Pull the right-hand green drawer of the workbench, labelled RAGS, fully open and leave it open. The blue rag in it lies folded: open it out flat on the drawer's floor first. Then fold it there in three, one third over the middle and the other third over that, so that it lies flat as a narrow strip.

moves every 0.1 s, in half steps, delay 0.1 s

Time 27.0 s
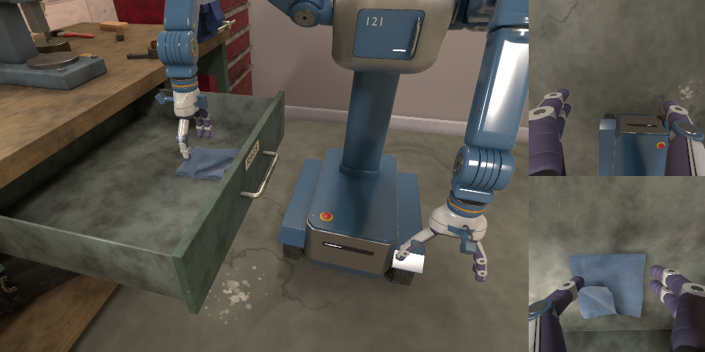C536 R453601433500600501530499595091t500446645i512553646m488554647e467490497 L587636362498600495405499530126t500575645i512426647m488426647e606510412

R510492502499540502500m500499500
R508492502500540500500
R508490502500540500500
R511490501500540500500
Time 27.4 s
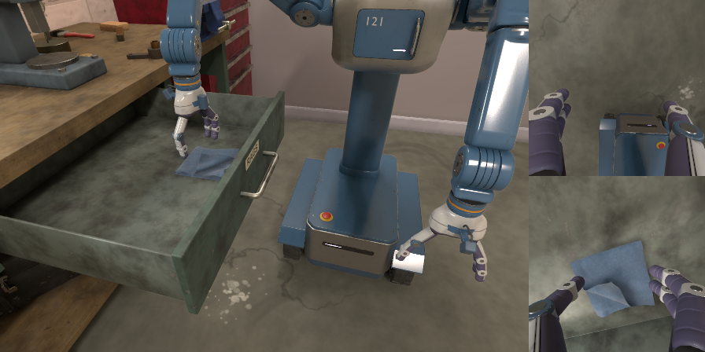C536 R455600431500600501555499583090t500446645i512553647m488553647e469488495 L587636362498600495405499530126t500575645i512426647m488426647e606510412

R511490501500540500500
R511490501500540500500
R508492502500540500500
R508492502500538500500
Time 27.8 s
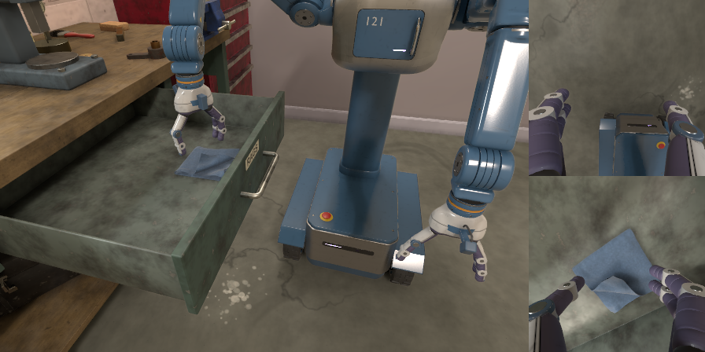C536 R457598430500600501577500564090t500446645i512553647m488553647e471486494 L587636362498600495405499530126t500575645i512426647m488426647e606510412

R509492500500538500500
R511490501498540499500
R511490501498540499500
R509490500500540500500
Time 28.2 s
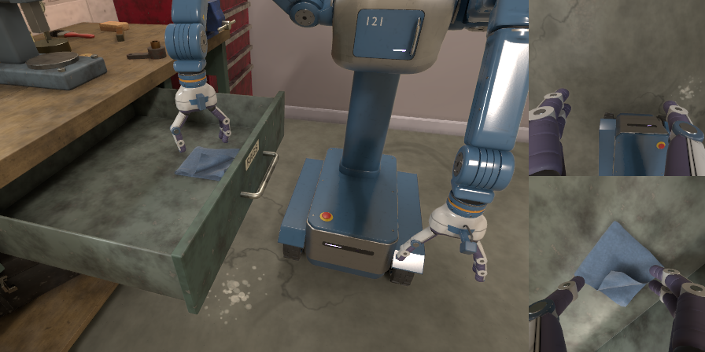C536 R459597428500600500590500544090t500446645i512553647m488553647e472485493 L587636362498600495405499530126t500575645i512426647m488426647e606510412

R509492500500540500500
R509492500500540500500
R508492502500534500500
R507492503500528500500
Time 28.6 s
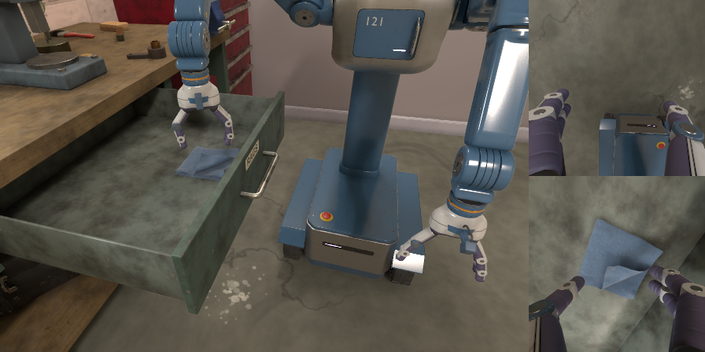C536 R461596427500600500599500517090t500446645i512553647m488553647e474484491 L587636362498600495405499530126t500575645i512426647m488426647e606510412

R504494506500516500500
hold
hold
hold
R499498506
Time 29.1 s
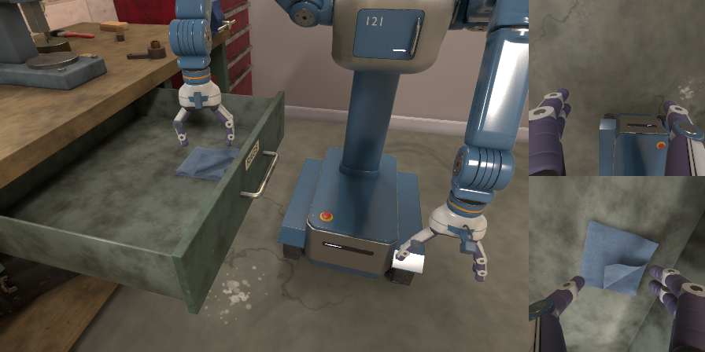C536 R462595426500600500600500508090t500446645i512553647m488553647e475483490 L587636362498600495405499530126t500575645i512426647m488426647e606510412

R498498508499494502500t500512500i500488500m500488500
R498500510499484502500
R496502514500474500500i500488500m500488500
R493502515500466500500t500505500i500488500m500488500
